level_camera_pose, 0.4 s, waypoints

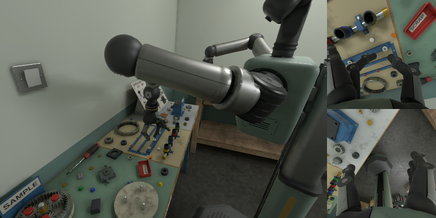R 309 378 1098, 1 100 1, 92 -1 38, 126, tips 0 -75 145, 23 74 147, 0 74 147, -23 74 147. L -47 456 656, 0 100 -1, -72 -1 -69, 25, tips 0 24 145, 23 -101 131, 0 -19 146, -23 -101 131. Base. Camera 553, 1 42 91, 100 -3 0
R577595524501600501592499538126t500500500i500500500m500500500r500500500 L488614414500600499428499431025t500500500i500500500m500500500r500500500 B500500500

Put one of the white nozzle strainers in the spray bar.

R577594524 L485622413500600499462499407026t500499500i500498498m500498500r500498498
